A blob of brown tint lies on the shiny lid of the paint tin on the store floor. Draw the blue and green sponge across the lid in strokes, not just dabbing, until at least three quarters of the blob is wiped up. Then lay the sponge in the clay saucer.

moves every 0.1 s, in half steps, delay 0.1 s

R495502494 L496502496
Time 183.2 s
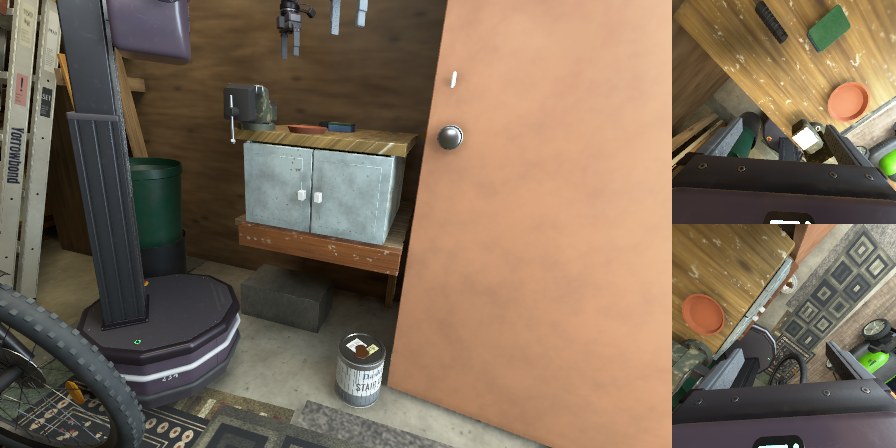C520 R504456472500600501551501414110e437378422 L454458578502600502548501412110e377379597

R500504484504500498500 L492504501
R504518483507494491500 L483502514500504500500
R510534481513488487500 L475500533500506498500
R516542478516486482500 L467500548500508496500
R518548476520484478500 L460500558502510496500
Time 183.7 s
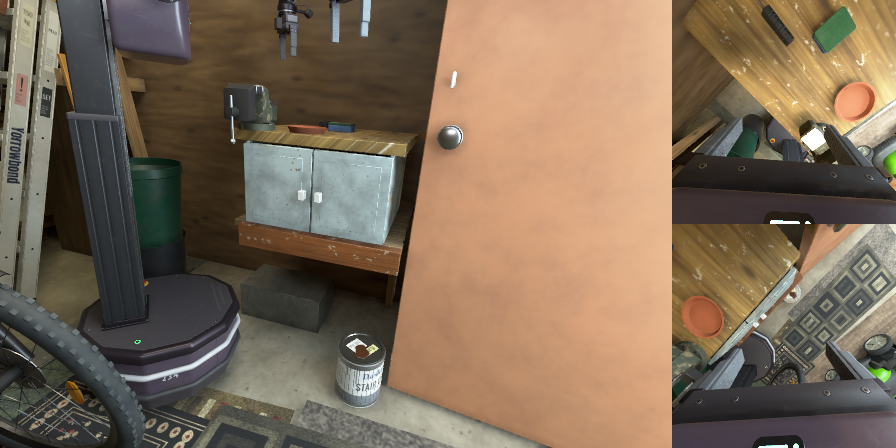C520 R507461471506599508557503418110e437383415 L451458585504600502545500411110e373379600

R516548474520482478500 L458500564502512498500e480508518
R518540476522482476500 L458498566502512498500e479506516
R526520479523482472500e502538478 L460498566502512496500e482510520
R527502485525482467500e494520484 L458500566502512496500e484514520
R516518482521484472500e491514489 L458500566502510496500e487516515
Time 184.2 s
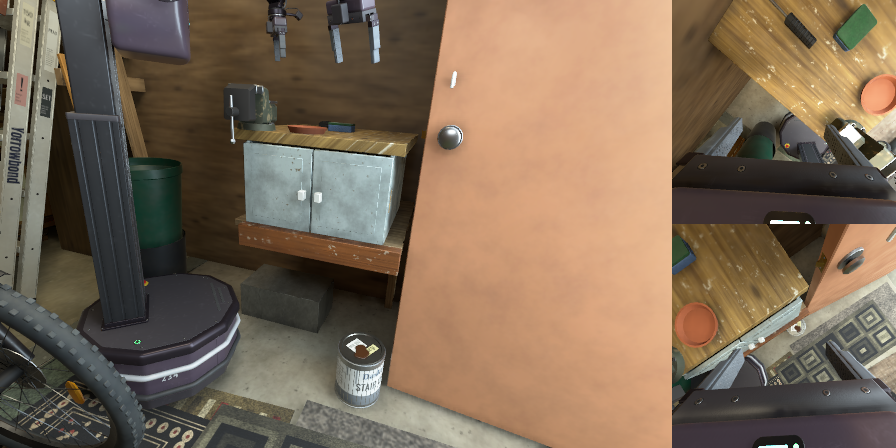C520 R513473469523592531573505431110e433403397 L440457604508600502534499406110e357380609

R489562475517484484500e503532490 L458498566502510496500e491514513
R480574484515482486500e515552492 L460496564502512498500
R494548503518482480500e522552498 L460496564502512498500
R496546520516480482500e538568502 L458500564502510496500
R501534548514482482500e557612504 L462500558502508496500
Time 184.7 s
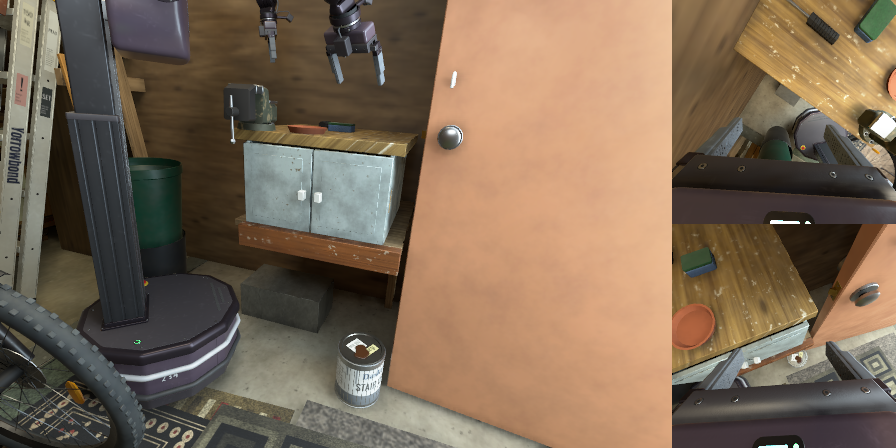C520 R515485473532579552584501446110e427409391 L429457624512599502523499403110e342384614

R511520547505492485500e565648510 L470498545500506498500
R505528546498496496500e568674521 L477498532500506500500
R488540561498496504500e577698545 L480500526502506500500
R481532588500494504500e582710578 L484498520502504498500e531508507
R482520598500494502500e585674602 L487500511e535508509
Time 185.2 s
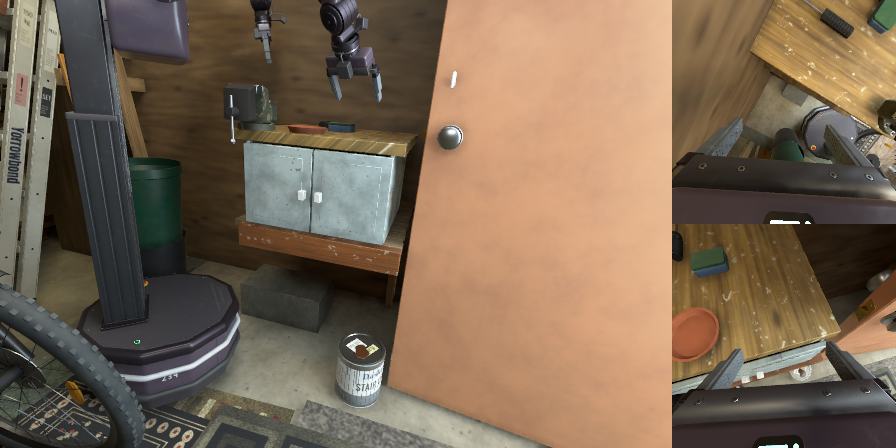C520 R516494490529578556589500454110e437431393 L423456636515599502516500401110e335387616

R482510604500494500500
R482504606498494500500
R482508602498494500500
R484510602498492500500
R486512600498494502500
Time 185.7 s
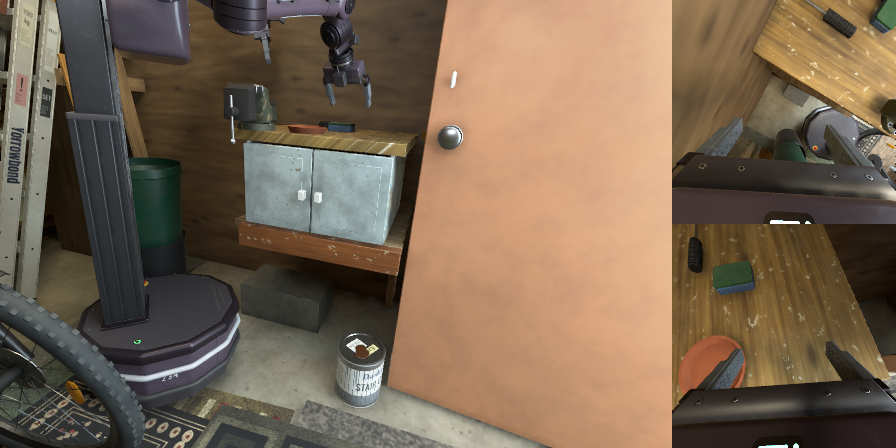C520 R511496521524579556592499461110e452458414 L422456637516599502516499401110e333389617

R486512600498494502500
R486512600498494502500
R486512600498494502500
R484512600498494500500
R483510596498494500500
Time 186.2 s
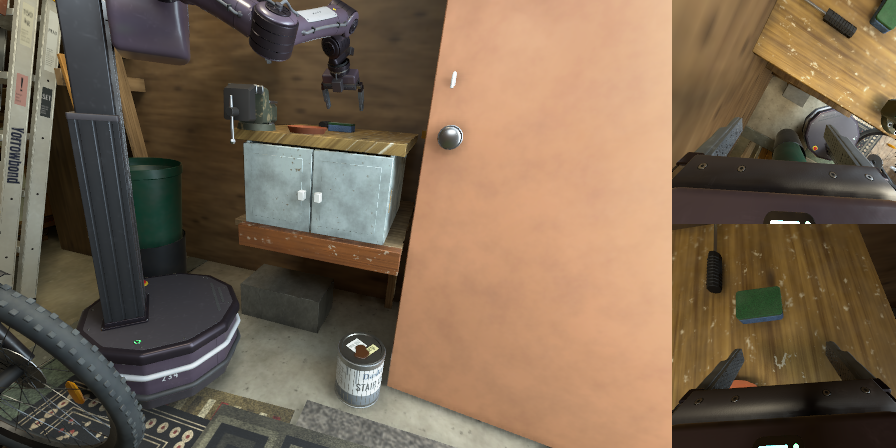C520 R508499550519581555594500467110e461464440 L422456637515599502516500401110e333389617

R483508592498494502500 L493500495
R485508574500494502500
R489506549500496500500
R494502525
R497500506
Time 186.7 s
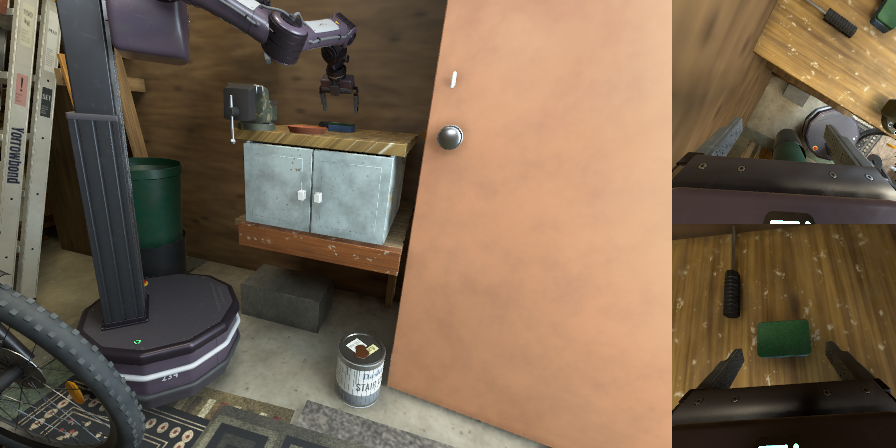C520 R505501571516583554596500472110e464463461 L422456637516599502516499401110e333389617

hold
hold
R498506496
R500522504
R501540514500500502500
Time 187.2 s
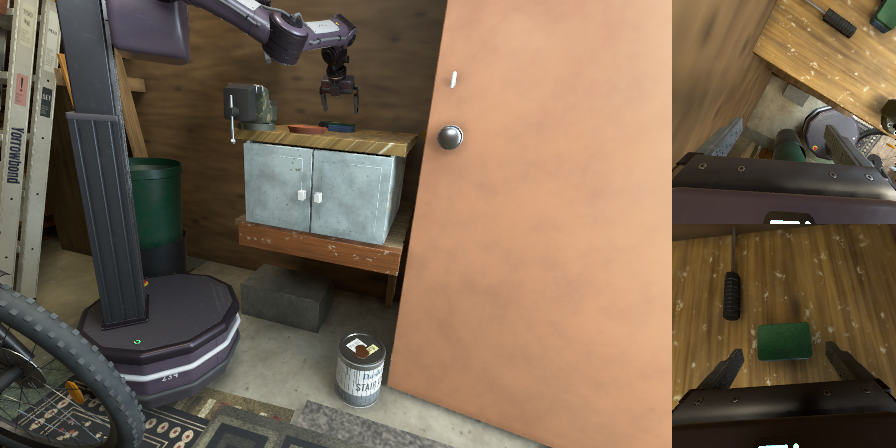C520 R505502572516583554596500472110e464463463 L422456637515599502516499401110e333389617

R502548520
R500550522502500500463
R500544518
R499532512502500500500
R498516504
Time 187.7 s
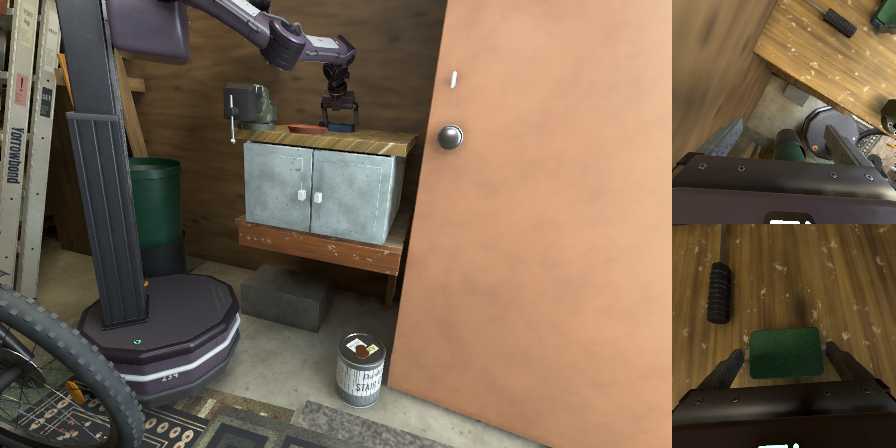C520 R506515578516582554596500472110e462465467 L422456637515599502516499401110e333389617

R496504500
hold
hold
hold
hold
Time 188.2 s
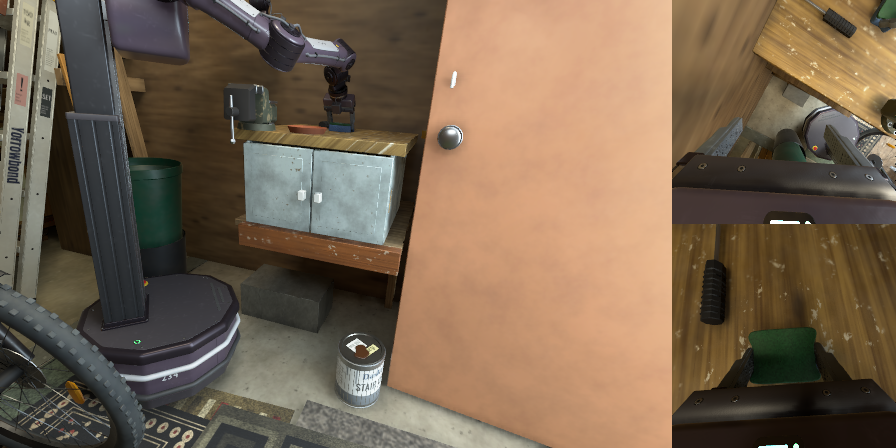C520 R507516579516582554596500472075e461466468 L422456637515599502516499401110e333389617

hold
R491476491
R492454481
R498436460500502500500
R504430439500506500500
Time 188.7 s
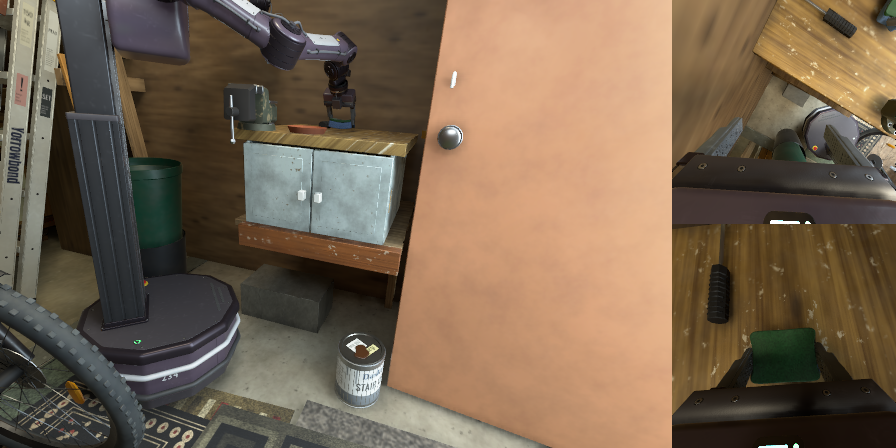C520 R507510576516583554596500471080e462465467 L422456637515599502516499401110e333389617

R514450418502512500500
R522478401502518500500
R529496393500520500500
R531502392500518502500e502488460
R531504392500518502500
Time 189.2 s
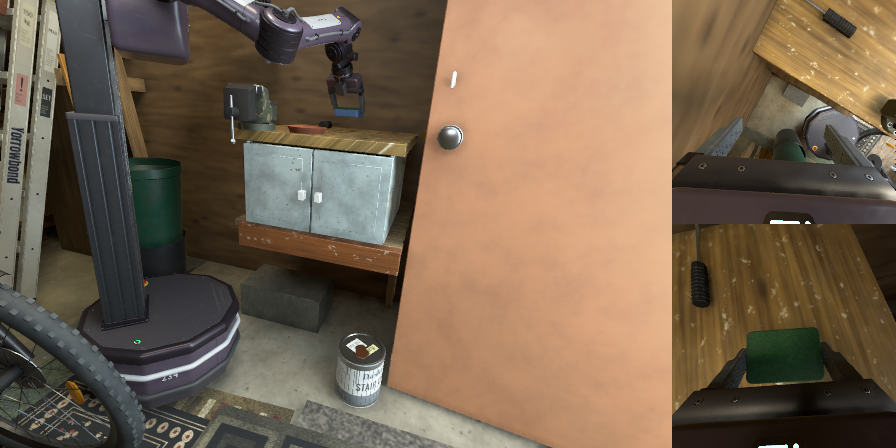C520 R513502551524583551591500458093e463464449 L422456637515599502516499401110e333389617

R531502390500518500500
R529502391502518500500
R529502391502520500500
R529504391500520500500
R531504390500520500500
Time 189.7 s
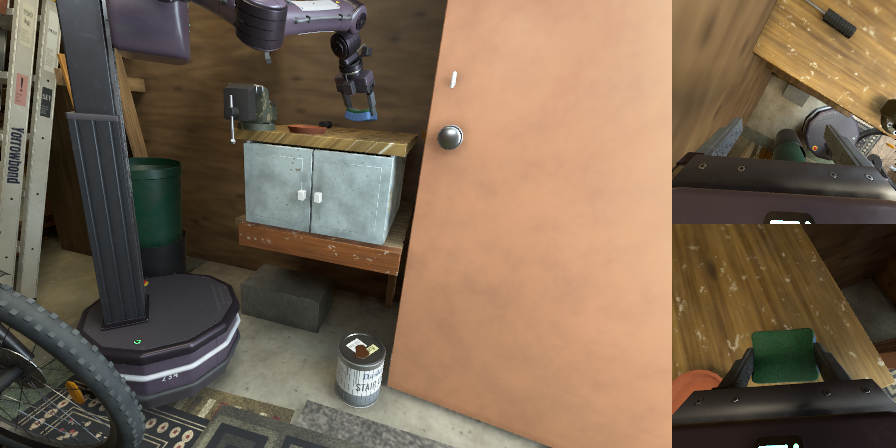C520 R523502522532583546582500442075e458462427 L422456637515599502516499401110e333389617

R531502390500520500500
R531504386500520500500
R531504386502520500500
R529506387502520500500
R529512385500520500500
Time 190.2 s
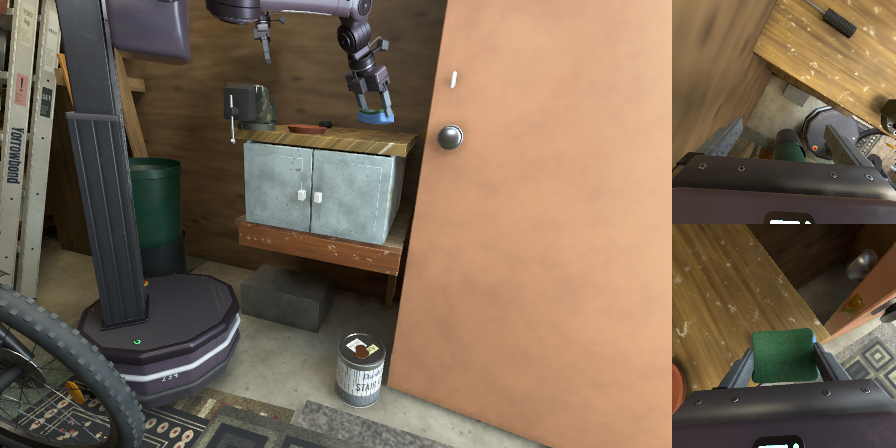C520 R532502493540583539570500429074e450455410 L422456637515599502516499401110e333389617

R527520383500522500500
R523532385502524498500e497492494
R517546392502526498500
R512564402500528498500
R506580415500528500500
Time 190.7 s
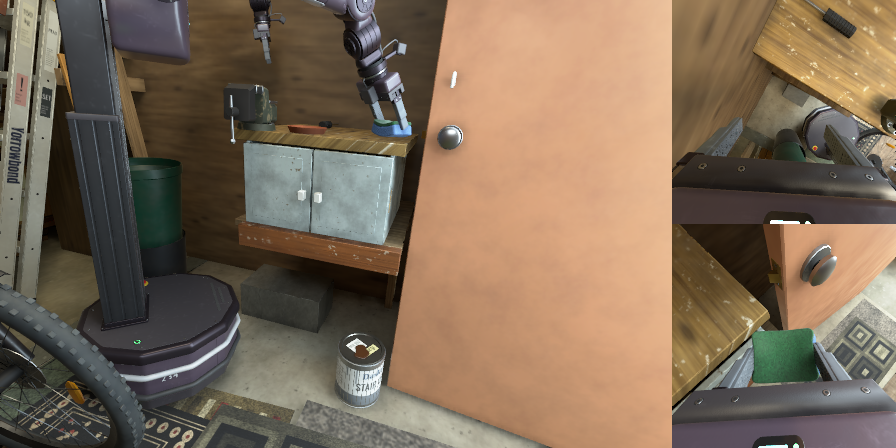C520 R540510465548583530554500416074e442445398 L422456637515599502516499401110e333389617

R501592432500526500500
R495600446500524498500
R488606463500522498500
R487606471500522498500
R486606477502522498500
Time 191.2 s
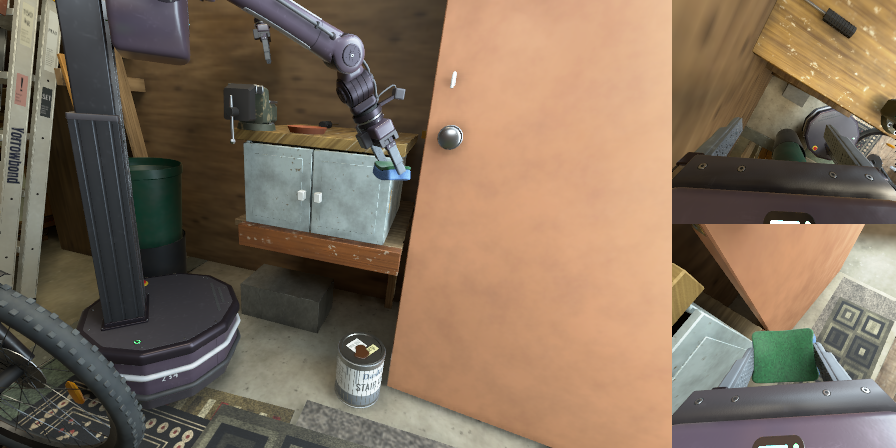C520 R540536452553583519534500406074e439450398 L422456637515599502516499401110e333389617

R486606479502520498500
R486602479500518500500
R486594479500518500500
R490570485500514498500
R493548487500510498500
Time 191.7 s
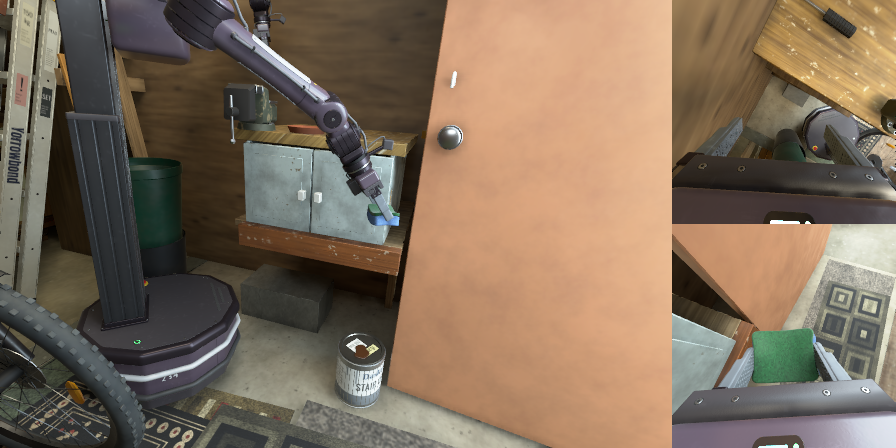C520 R537564447555583510517500401074e437467405 L422456637515599502516499401110e333389617

R497522490
hold
hold
hold
hold
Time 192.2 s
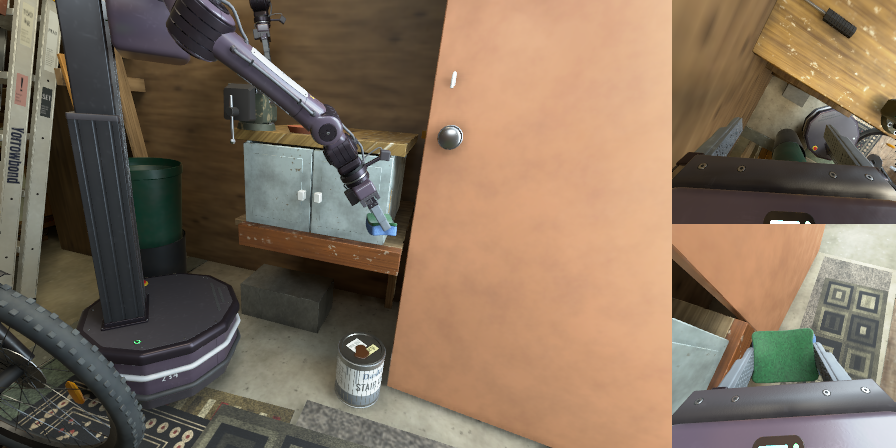C520 R537568447556582508514500401074e436471407 L422456637515599502516499401110e333389617

R495502492
hold
R497502492
hold
hold
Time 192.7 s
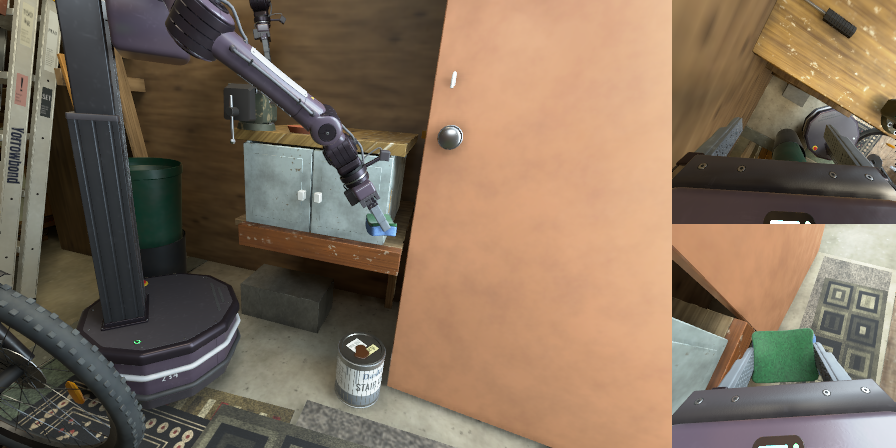C520 R536568446556582508514500401074e436470407 L422456637515599502516499401110e333389617

hold
R496506496 L495506494
R496514496e519528528 L495514494e548506497
R498526496e519540526 L495526494e548518497
R497536494e517550526 L495534494e548526497
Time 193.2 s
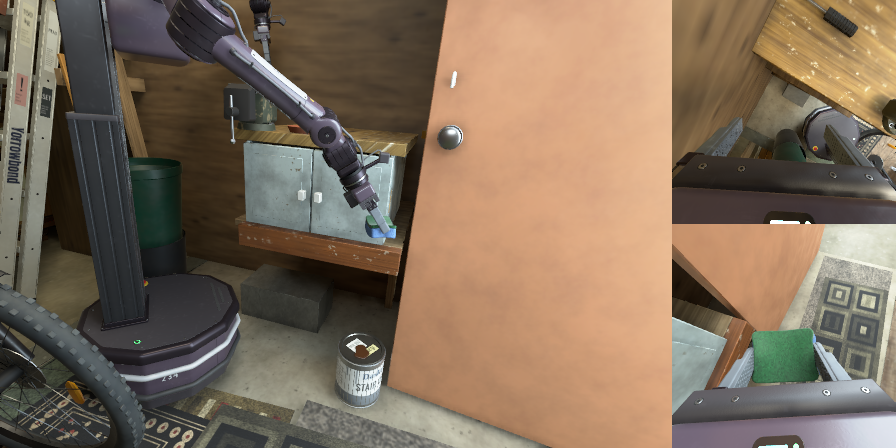C520 R536570446556582508514500401074e436472407 L422459637515599502516499401110e333390617

R497544494e515556529 L495542494500500500500e546532499
R496554496e515562533 L495550494e544536502
R498548496e515560531 L495546494e546534499
R498542496500500500500e515556529 L495542494e546534499
R498538496e515552525 L495538494e546532499
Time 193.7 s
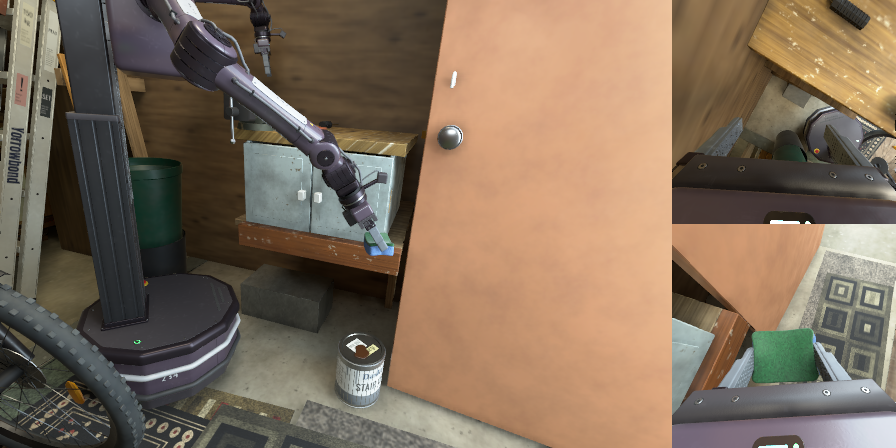C520 R537582446556582508514500401074e437483408 L422471637515599502516500401110e333401617

R496540496e515554525 L495538494e546532497
R496542496e515554525 L495540494e546532497
R498544496e515556527 L495542494e544532500
R500540496e515554527 L496540496e544532498
R498540496e515554525 L496540496e544532500
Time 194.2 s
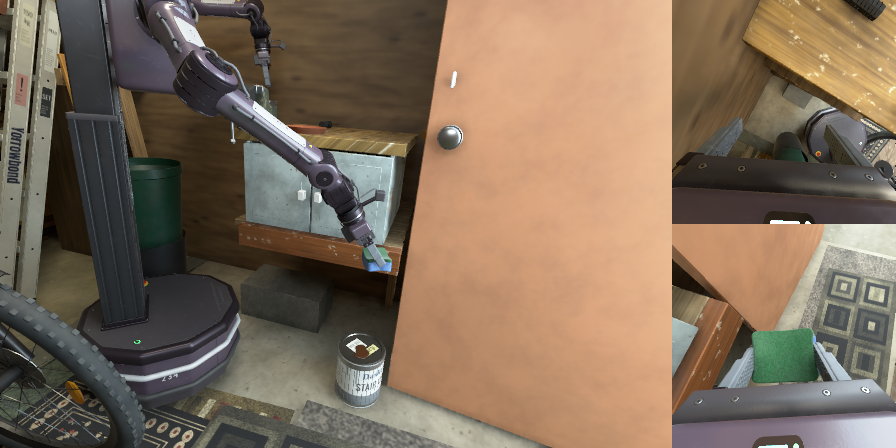C520 R536594446556582508514500401074e437494408 L422482637515599502516499401110e333412617

R498538496e514552523 L495538494e544532498
R496540496e514554523 L495538494e544534498
R498544496e515556525 L495542494e542536500
R498544496e515556525 L495544494e542536500
R498544496e515554525 L496542496e542534500
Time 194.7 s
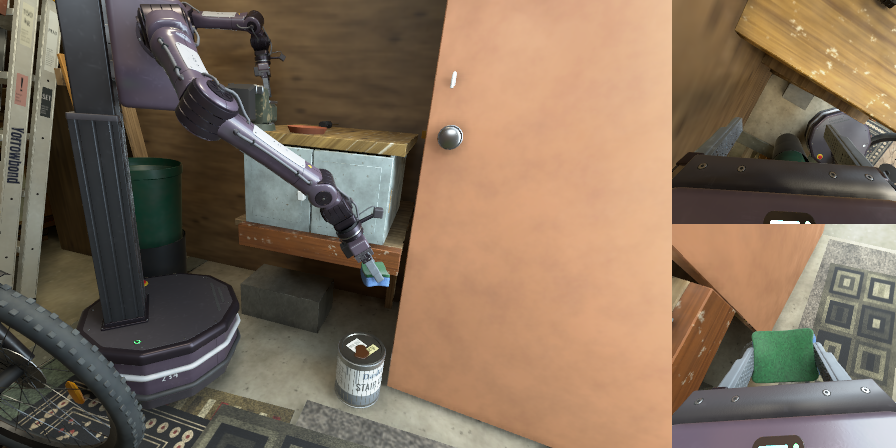C520 R536605446556583508514500401074e437506408 L422494637515599502516499401110e334424617

R498540496e514552523 L496538496e542532498
R498540498e512552523 L495540494e542534498
R498540496e512554523 L497540494e542534500
R498540496e512552523 L497540494e542534500
R498536496e512548519 L496534496e542530498
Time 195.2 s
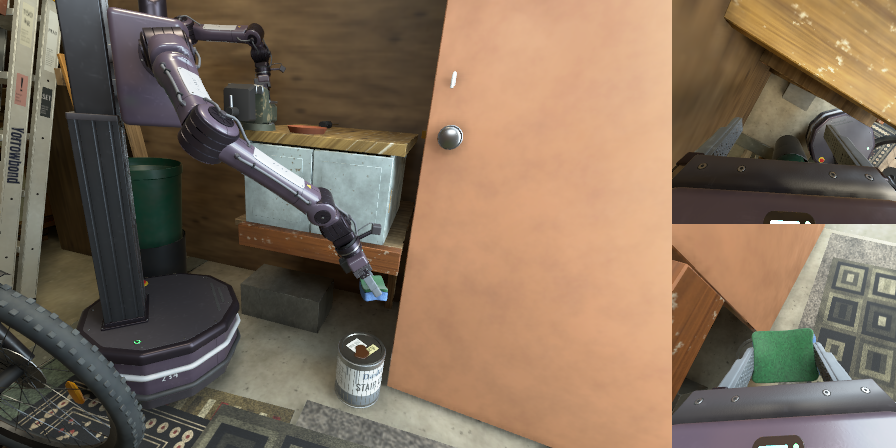C520 R537616446556582508514500401074e437517409 L422505637515599502516499401110e334435617

R498526496e514542515 L496524496e542524494
R498514496e512530517 L495512494e540512496
L495504494
hold
hold
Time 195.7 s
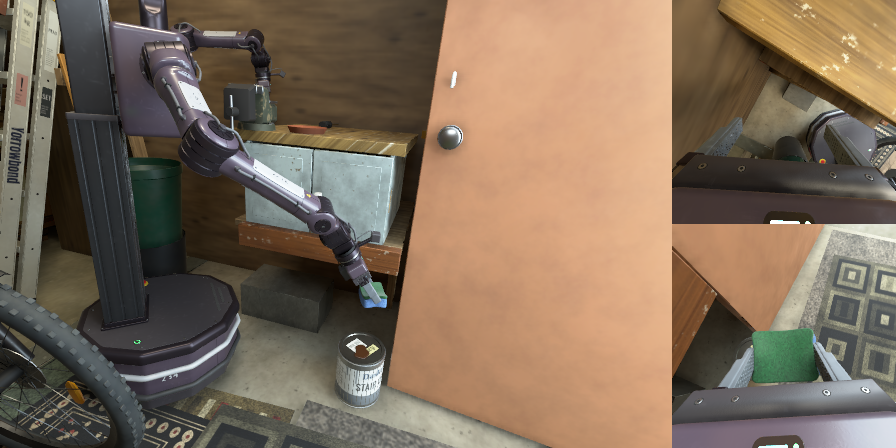C520 R537620446556582508514500401074e437523408 L422509637515599502516499401110e334441617

hold
hold
R498504496 L497504494
R498510496e512520521 L495510494e540504498
R498522498e512532521 L496520496e540514498
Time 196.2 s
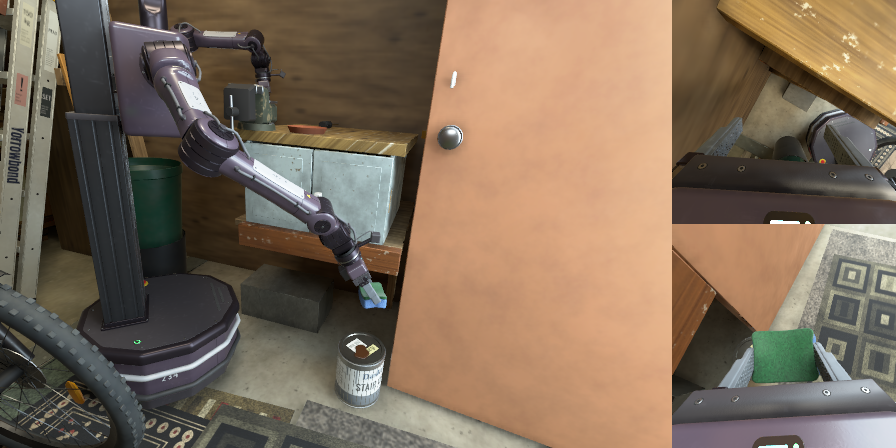C520 R537621446556582508514500401074e437524408 L422510637515599502516499401110e334441617

R498532498e512542521 L496530496e540524498
R498540496e512550521 L498538496e540532500
R498548496e513556525 L497546494e538538502
R498550498e513556527 L495550494e538538502
R498546498e513554525 L496548496e538538502
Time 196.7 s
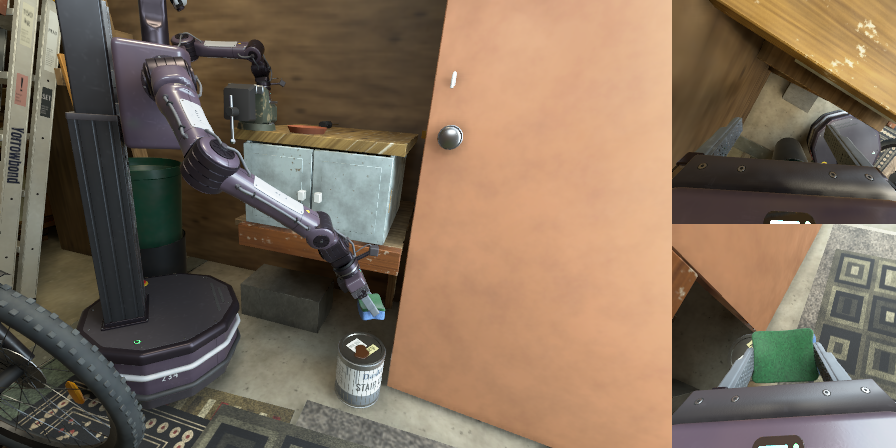C520 R536631446556583508514500401074e437532409 L422520637515599502516499401110e334450617

R498540496e512550521 L496540496e538534500
R498538496e512550519 L496536496e538532498
R498540498e512552519 L497538494e538534498
R498544498e512552521 L498542496e538538500
R498542498e512550519 L496540496e538536500
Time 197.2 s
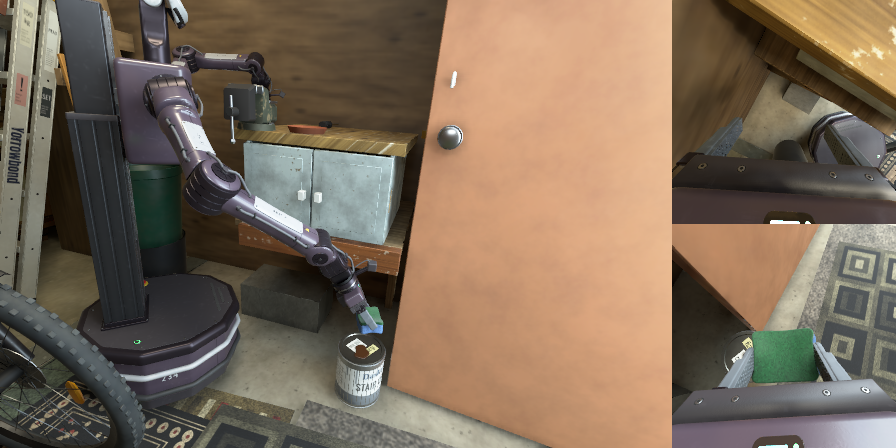C520 R536643446556582508514500401074e437544409 L422531637515599502516499401110e334461617

R498542496e510550519 L496540496e536534498
R498540496e510550517 L497538494e536534498
R498540498e510550517 L497540494e536536498
R498544498e510552519 L496544496e536538500
R498544498e510552519 L496544496e536538500
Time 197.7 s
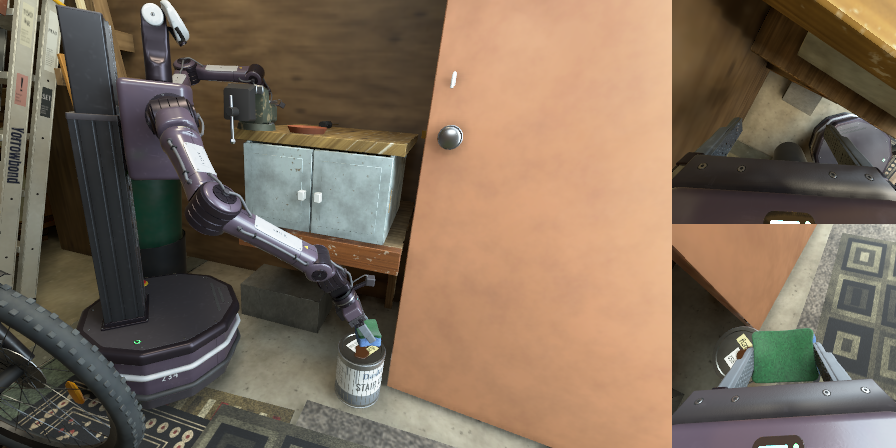C520 R536654446556582508514500401074e437555409 L422543637515599502516499401110e335472617

R498542498e510550517 L498540496e536536500
R498542496e510550517 L498540496e536536500
R498542496e510550517 L496540496e534536501
R498540498e510548517 L496540496e534536499
R498540498e510548517 L498538496e534534499
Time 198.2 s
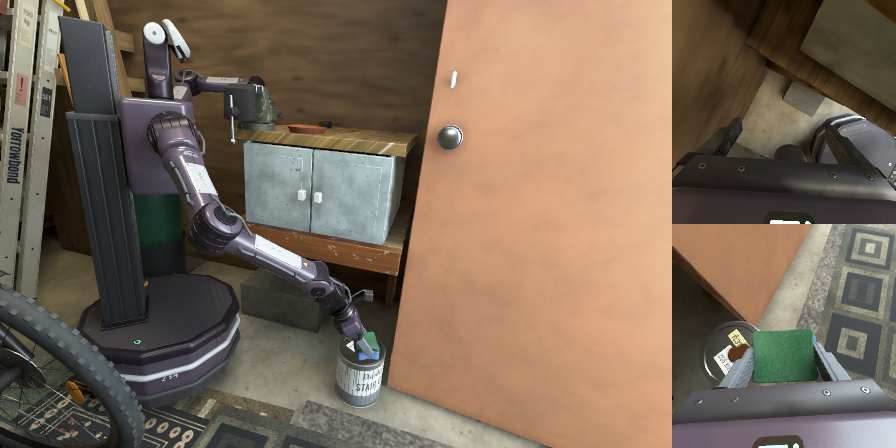C520 R536666446556582508514500401074e437567409 L422554637515599502516499401110e335484617

R498538498e510546515 L498536496e534534499
R498532498e509542511 L498530496e534532497
R500520498e509534509 L498520496e534522497
hold
R498504498 L496502496
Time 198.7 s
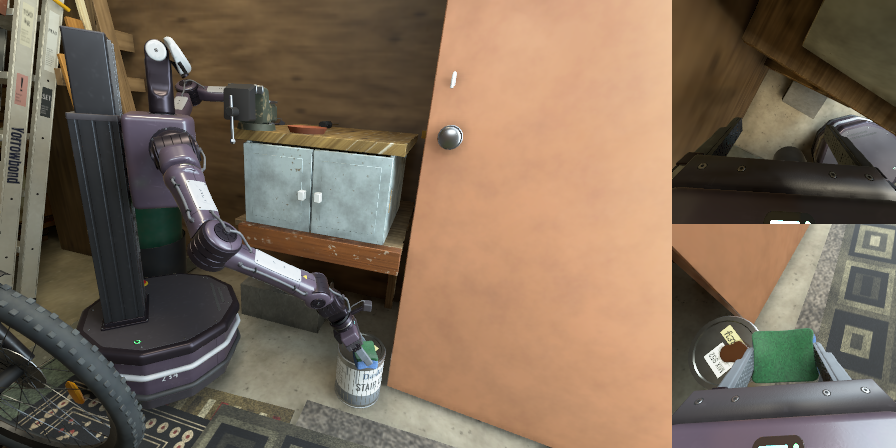C520 R537673446556582508514500401074e438576409 L422562637515599502516499401110e335493617

hold
hold
hold
R500510522
R503520548 L498502496
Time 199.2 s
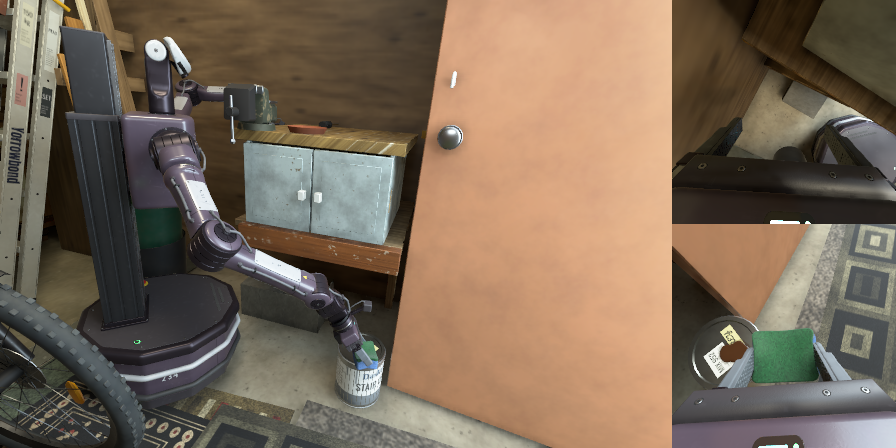C520 R537673446556582508514500401074e437577409 L422562637515599502516499401110e335494617

R505530566
R505534574
R503538566
R503536550
R502534536
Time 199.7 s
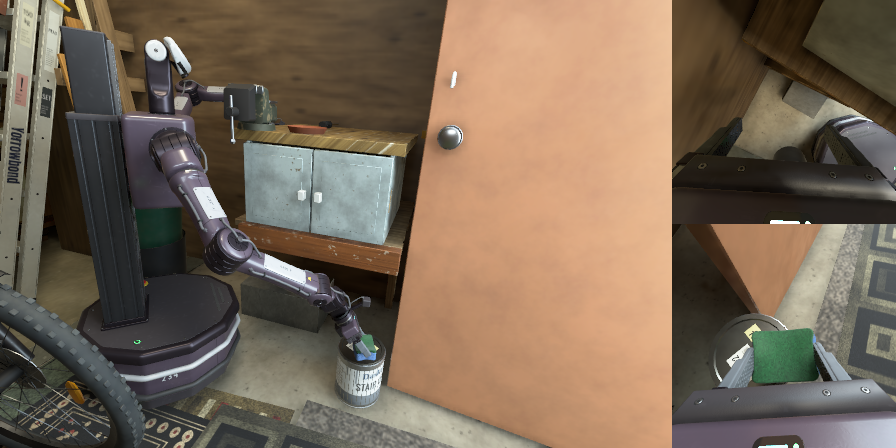C520 R538682464556583508514500401074e440585421 L422562637515599502516499401110e335494617

R499528526
R497516512
R498506502
hold
R498502498
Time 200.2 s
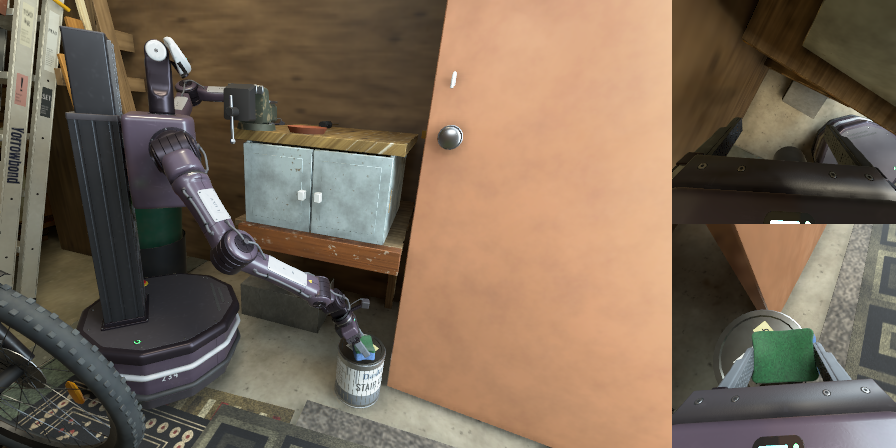C520 R538687469556582508514500401074e441589428 L422562637515599502516499401110e335494617

R498504498
R496520496
R495530494
R496518498500500502500
R496500504
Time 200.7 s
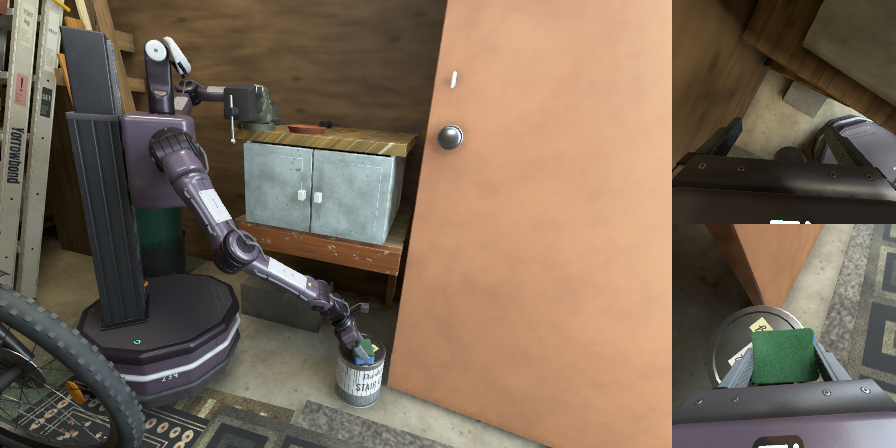C520 R538691469556583508514500401075e442590431 L422562637515599502516499401110e335494617

R495498511
R494502519
R495504527
R493504533
R494502537
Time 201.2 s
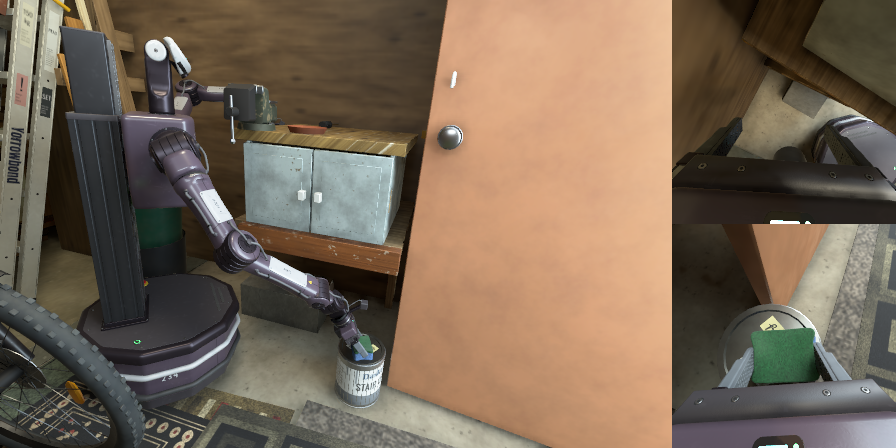C520 R537691474555583508514500401075e442591433 L422562637515599502516499401110e335494617

R494502539
R492502537
R491504533
R493506529
R496504519
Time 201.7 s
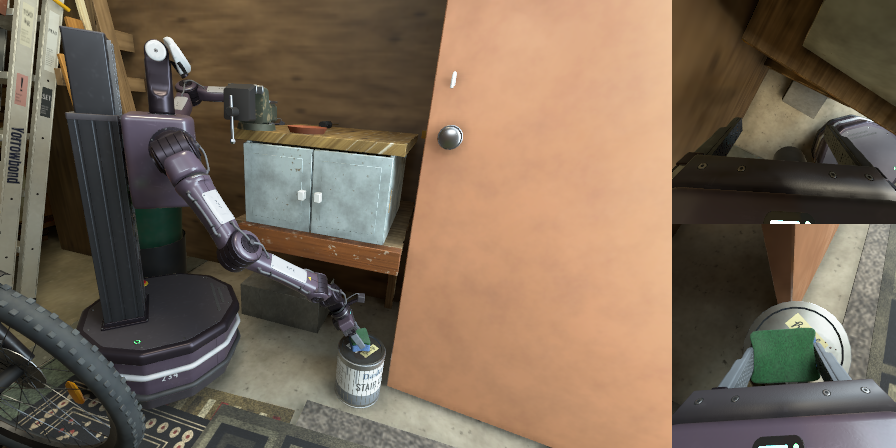C520 R536691484555583508514500401075e442593438 L422562637515599502516499401110e335494617

R498502498
R500502476
R500502458
R499502450
R499504446
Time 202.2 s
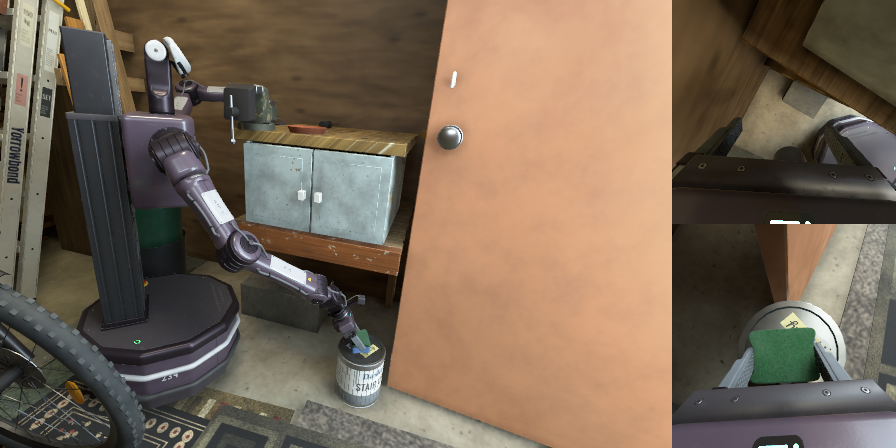C520 R536692480555583508514500401075e442593437 L422562637515599502516499401110e335494617

R501502450
R500502456
R499504470
R500504496
R498504522
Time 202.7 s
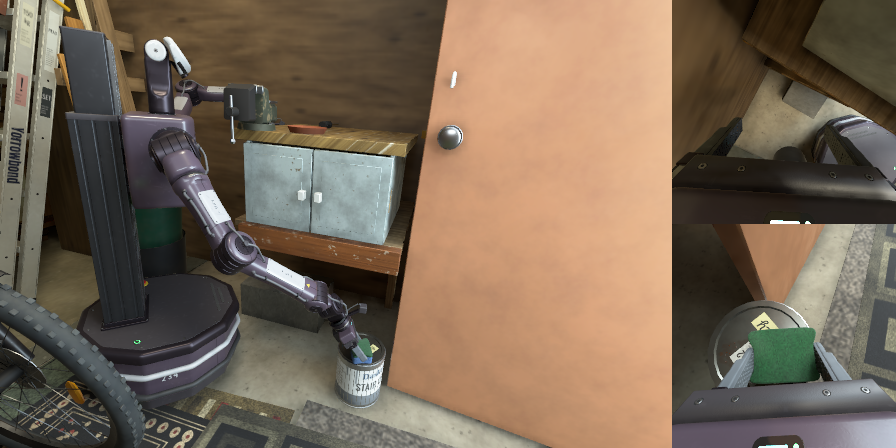C520 R536692469555583508514500401075e441591432 L422562637515599502516499401110e335494617

R498504542
R500502556
R498502562
R498502560
R497502551
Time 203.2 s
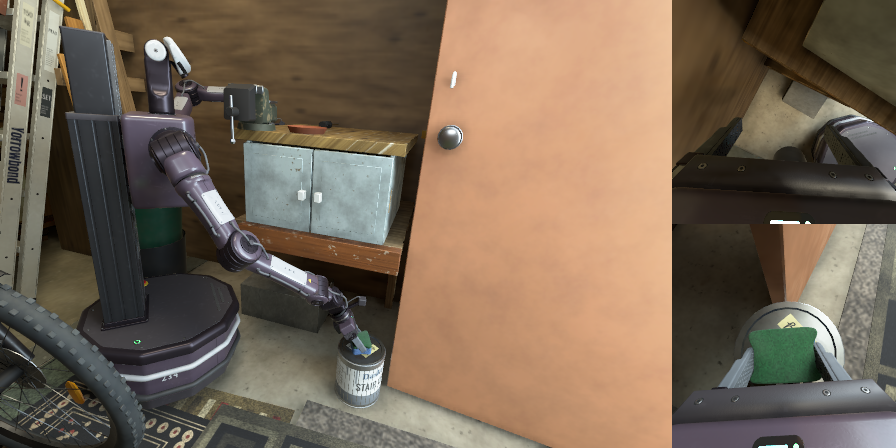C520 R537692482555583508514500401075e442593439 L422562637515599502516499401110e335494617

R498502538
R499504510
R500502482
R502502462
R503504449
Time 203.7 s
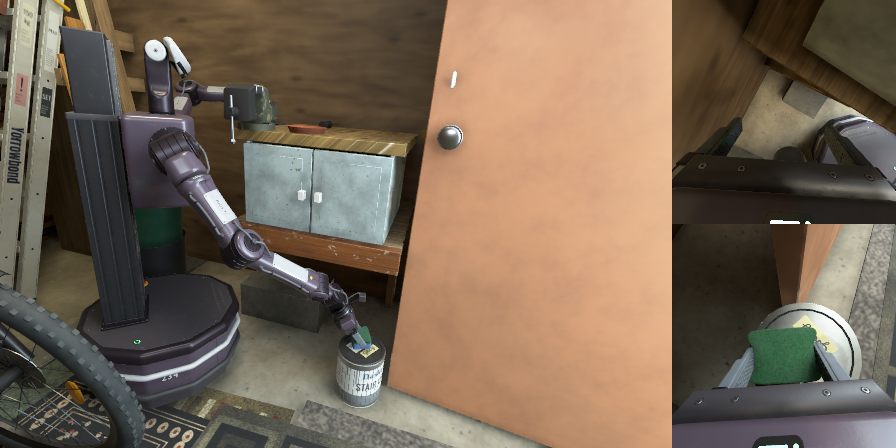C520 R537692485555583508514500401075e442593443 L422562637515599502516499401110e335494617

R503504445
R503502445
R503502453
R500504464
R498504478
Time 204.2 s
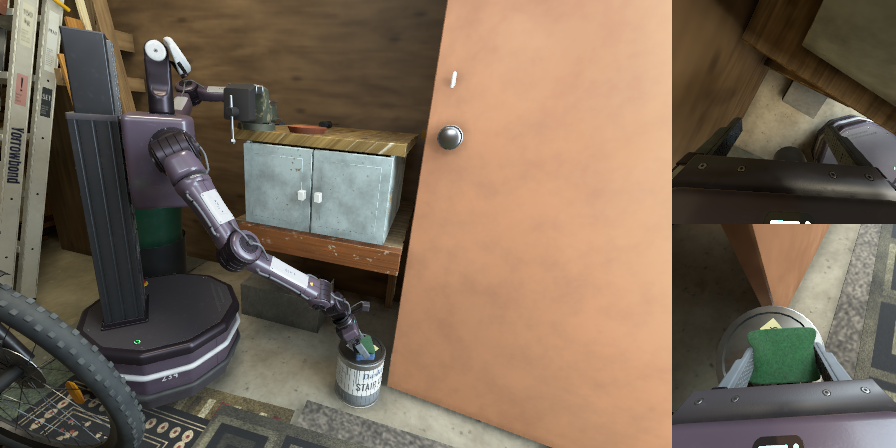C520 R539692473556583508514500401075e442592437 L422562637515599502516499401110e335493617

R497504490
hold
hold
R497480490
R494458479500502500500
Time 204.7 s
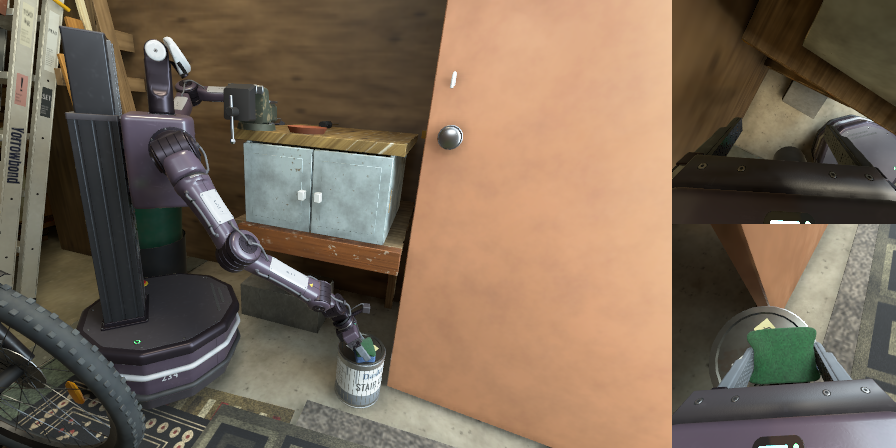C520 R539692471555583508514500401075e442592436 L422562637515599502516499401110e335494617

R491446453
R487446429
R487462409
R484480399500500500500
R484490399
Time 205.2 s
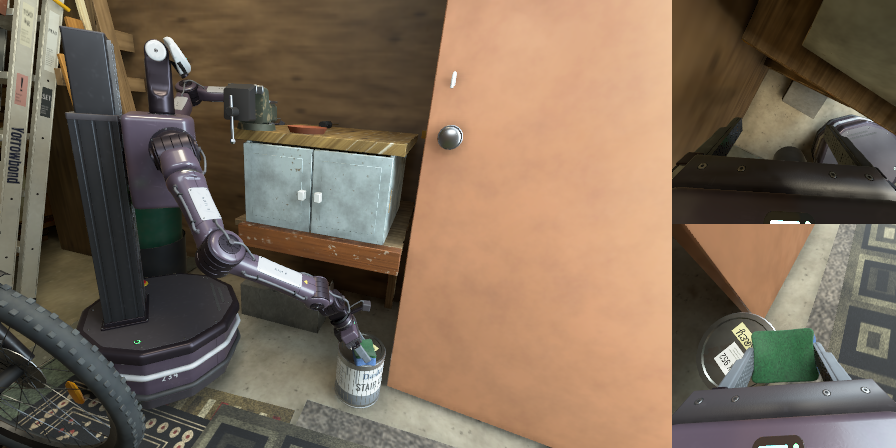C520 R537680453556583507513500401074e437585418 L422562637515599502516499401110e335494617

R485490407
R487494429
R491496453
R496498476
hold
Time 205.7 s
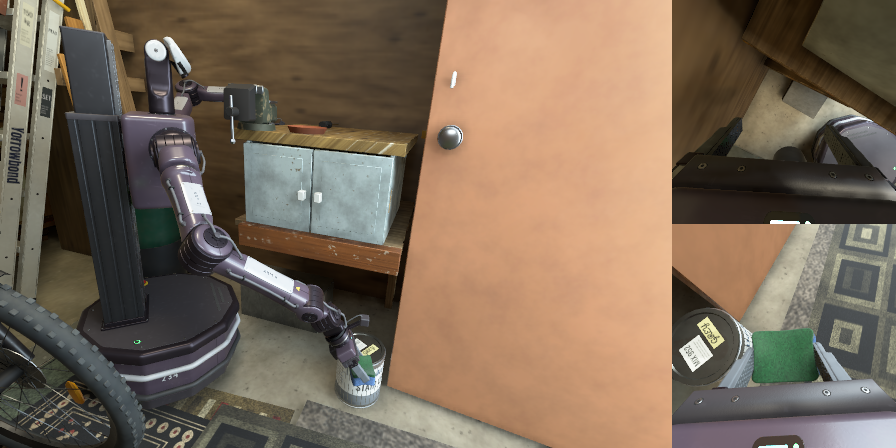C520 R534677434556583507513500401074e433579407 L422562637515599502516499401110e335494617

hold
hold
hold
R498502500
R498504500
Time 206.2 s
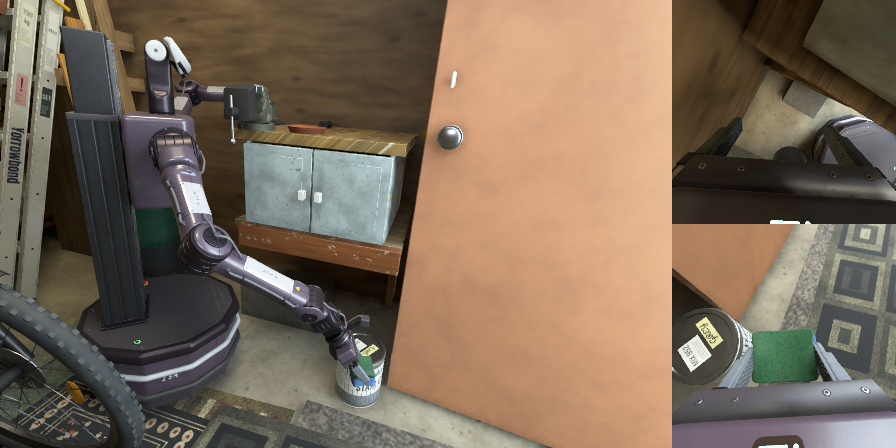C520 R534677434555583507513500401074e433578407 L422562637515599502516499401110e335494617

hold
hold
hold
R498498498e513498511 L498498496
R498488498e513488511 L498486496e532482499
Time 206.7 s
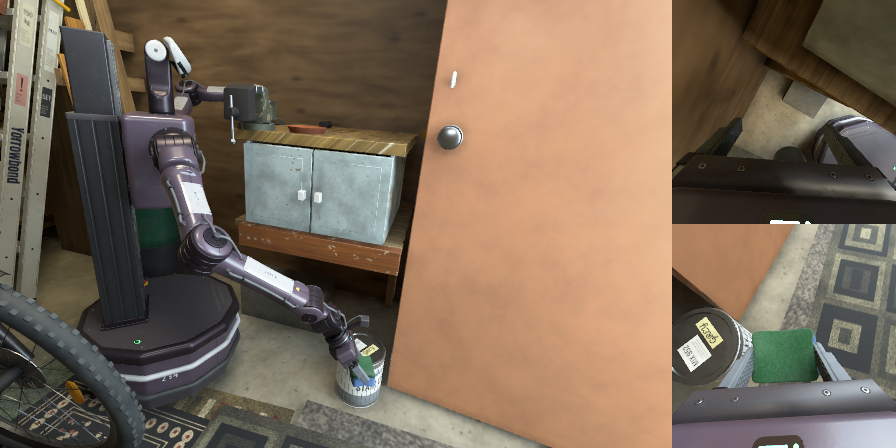C520 R534677434555583507513500401074e433579407 L422562637515599502516499401110e335494617

R498472498e511476513 L498472496e532468501
R496462500e509466513 L496460496e532456501
R498452498e509460509 L496452496e534452499
R498450498e507462507 L498448496e534452497
R498458496e507466511 L497454494e534454499
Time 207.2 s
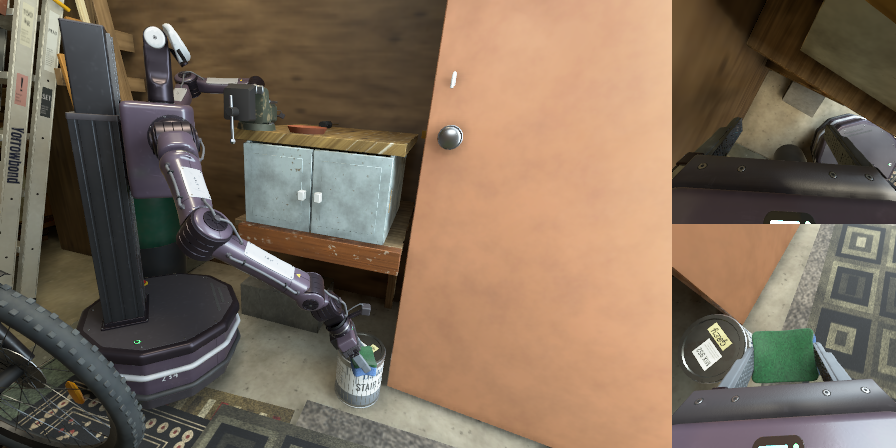C520 R534667434556583507513500401074e433569406 L422551637515599502516499401110e335485617

R498460498e509466513 L495458494e534454499
R500462498e510468515 L496462496e534456501
R498462498e510468515 L498462496e536456500
R498462498e510468515 L498462496e536456500
R498462498e510470515 L496462496e534456501
